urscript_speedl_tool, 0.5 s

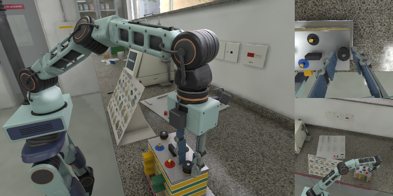R 84 325 311, 0 100 1, 56 1 -83, 39. Base. Camera 498, -3 41 91, 100 7 0

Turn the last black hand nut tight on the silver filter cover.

speedl(in_tool([0.000, 0.001, 0.000, 0.00, -0.01, -2.13]), a=5)
rq_move(184)
set_base([0.000, 0.000, 0.000])
